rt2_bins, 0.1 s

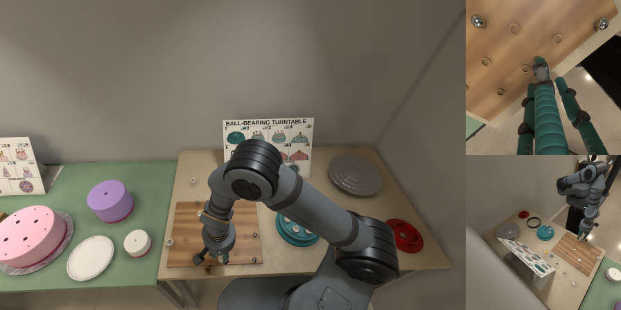R 292 199 61, 0 0 -100, 0 -100 0, 40. Base. Camera 19 166 880, 68 -2 -73, -3 -100 0

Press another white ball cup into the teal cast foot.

0 128 128 122 128 128 128 175 128 128 128
